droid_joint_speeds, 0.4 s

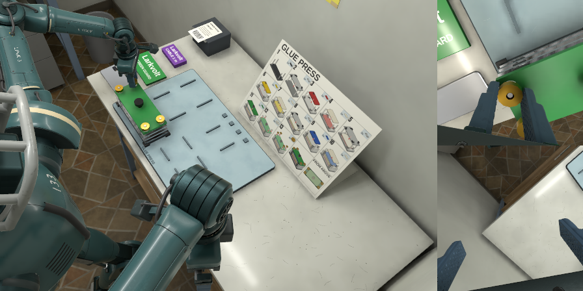R joints 147 22 -115 84 -39 98 -127, 404 -103 436, 0 0 -100, 0 100 0, 110. L joints 50 120 -76 105 -76 65 -23, 207 598 108, 0 0 -100, -13 -99 0, 27. Torso joints 389. Base. Camera 393 -297 1054, 7 54 -84, 100 -8 4

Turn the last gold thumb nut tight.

[0.00, 0.00, 0.00, 0.00, 0.00, 0.00, 0.00, 0.00, 0.12, -0.02, -0.06, -0.01, -0.05, 0.06, -2.21, 0.82, 0.000, 0.000, 0.000, 0.000]
